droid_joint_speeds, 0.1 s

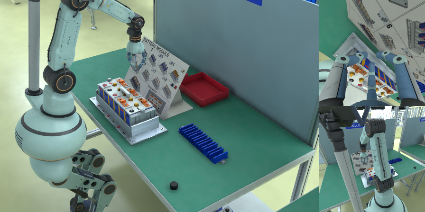R joints -3 2 114 0 53 75, 378 22 178, -1 2 -100, 31 -95 -2, 24, tips 0 -20 146, 17 10 146, -18 10 146. Torso joints 206. Base. Camera -505 -1569 1153, 45 70 -56, 84 -54 0

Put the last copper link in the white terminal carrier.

[-0.04, 0.00, 0.00, -0.02, 0.00, 0.05, 0.83, 0.000, 0.000, 0.000, 0.000, 0.000, 0.000, 0.000, 0.000, 0.000, 0.000, 0.005, 0.170, 0.00]
